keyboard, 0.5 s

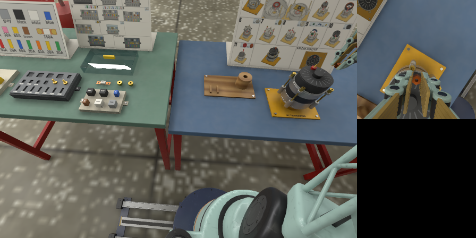R 622 403 508, 2 100 0, 32 0 -95, 15. Base. Camera 1443, 0 85 53, 100 0 0

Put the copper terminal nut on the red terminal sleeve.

> a50 f2 w23 q14 x8
